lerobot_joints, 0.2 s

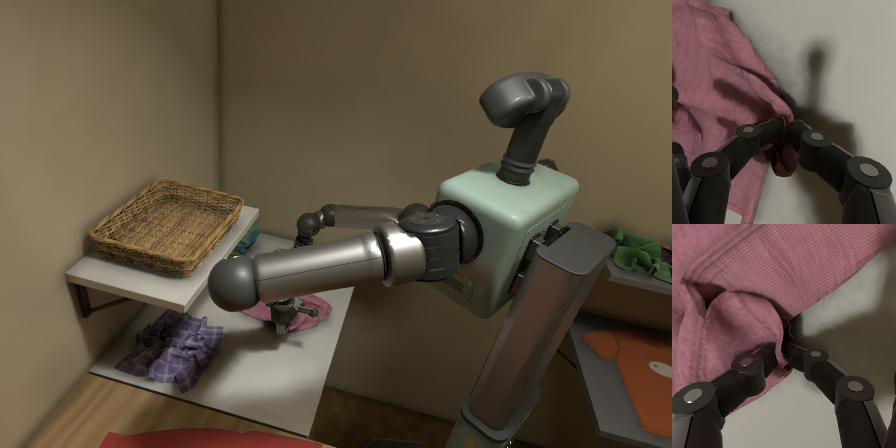R joints 45 -11 -28 35 -48 -65 94, 615 59 828, 5 14 -99, 94 -34 0, 0, tips 0 -12 145, 23 87 141, 0 4 147, -23 88 140. L joints 71 60 -112 111 -35 -16 70, 449 221 865, 19 -32 -93, -48 80 -37, 0, tips 0 10 145, 23 -79 145, 0 -7 148, -23 -83 144. Torso joints 865. Base. Camera -250 872 1833, 56 -64 -53, -69 -71 13
{"right_j1.pos": 45.4, "right_j2.pos": -10.7, "right_j3.pos": -27.9, "right_j4.pos": 34.6, "right_j5.pos": -48.5, "right_j6.pos": -64.9, "right_j7.pos": 94.4, "right_grip.pos": 0, "right_thumb_x.pos": 0.0, "right_thumb_y.pos": -12.2, "right_thumb_z.pos": 144.8, "right_index_x.pos": 23.0, "right_index_y.pos": 86.8, "right_index_z.pos": 140.6, "right_middle_x.pos": 0.0, "right_middle_y.pos": 4.3, "right_middle_z.pos": 147.2, "right_ring_x.pos": -23.0, "right_ring_y.pos": 88.3, "right_ring_z.pos": 139.9, "left_j1.pos": 71.4, "left_j2.pos": 59.9, "left_j3.pos": -111.6, "left_j4.pos": 110.9, "left_j5.pos": -34.6, "left_j6.pos": -15.8, "left_j7.pos": 70.1, "left_grip.pos": 0, "left_thumb_x.pos": 0.0, "left_thumb_y.pos": 9.5, "left_thumb_z.pos": 145.4, "left_index_x.pos": 23.0, "left_index_y.pos": -78.9, "left_index_z.pos": 145.0, "left_middle_x.pos": 0.0, "left_middle_y.pos": -7.0, "left_middle_z.pos": 148.0, "left_ring_x.pos": -23.0, "left_ring_y.pos": -83.3, "left_ring_z.pos": 143.5, "t1.pos": 864.7, "forward.pos": 0.0, "left.pos": 0.0, "turn_left.pos": 0.0}

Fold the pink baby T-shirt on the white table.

{"right_j1.pos": 41.6, "right_j2.pos": -8.6, "right_j3.pos": -26.2, "right_j4.pos": 44.3, "right_j5.pos": -52.6, "right_j6.pos": -69.5, "right_j7.pos": 101.2, "right_grip.pos": 0, "right_thumb_x.pos": 0.0, "right_thumb_y.pos": 16.2, "right_thumb_z.pos": 128.2, "right_index_x.pos": 23.0, "right_index_y.pos": 80.2, "right_index_z.pos": 144.2, "right_middle_x.pos": 0.0, "right_middle_y.pos": -37.5, "right_middle_z.pos": 114.4, "right_ring_x.pos": -23.0, "right_ring_y.pos": 82.3, "right_ring_z.pos": 143.9, "left_j1.pos": 71.4, "left_j2.pos": 59.9, "left_j3.pos": -111.6, "left_j4.pos": 111.0, "left_j5.pos": -34.6, "left_j6.pos": -15.8, "left_j7.pos": 70.1, "left_grip.pos": 0, "left_thumb_x.pos": 0.0, "left_thumb_y.pos": -21.3, "left_thumb_z.pos": 127.0, "left_index_x.pos": 23.0, "left_index_y.pos": -79.0, "left_index_z.pos": 144.9, "left_middle_x.pos": 0.0, "left_middle_y.pos": 37.7, "left_middle_z.pos": 114.2, "left_ring_x.pos": -23.0, "left_ring_y.pos": -88.0, "left_ring_z.pos": 139.6, "t1.pos": 864.8, "forward.pos": 0.0, "left.pos": 0.0, "turn_left.pos": 0.0}
